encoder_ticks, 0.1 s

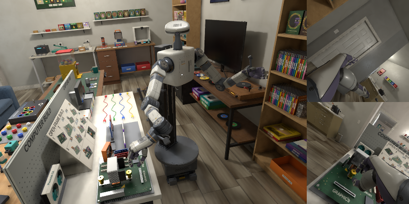R joints 38 50 0 52 -18 -88 84, 462 -808 91, -3 -35 -94, -40 -85 33, 9, tips 16 29 123, 16 64 123, 6 44 73, -10 40 65, -21 39 59. L joints 36 17 -17 99 87 -35 43, 621 32 352, -2 -98 17, -98 -1 -19, 96, tips 15 12 123, 21 -106 124, 4 -106 125, -13 -107 122, -28 -104 102. Torso joints 682. Base. Camera 1053 -1179 740, -68 59 -43, 68 73 -8
2485,2613,2049,2643,1840,1050,2998,9,16,29,123,16,64,123,6,44,73,-10,40,65,-21,39,59,2461,2236,1857,3169,3038,1648,2542,96,15,12,123,21,-106,124,4,-106,125,-13,-107,122,-28,-104,102,682,0,0,2048

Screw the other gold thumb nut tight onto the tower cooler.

2443,2649,2066,2693,1924,1088,2839,9,16,23,124,15,70,125,6,44,75,-10,40,66,-21,39,60,2462,2236,1856,3169,3037,1648,2543,96,15,12,123,21,-106,124,4,-106,125,-13,-107,122,-28,-104,102,682,0,0,2048
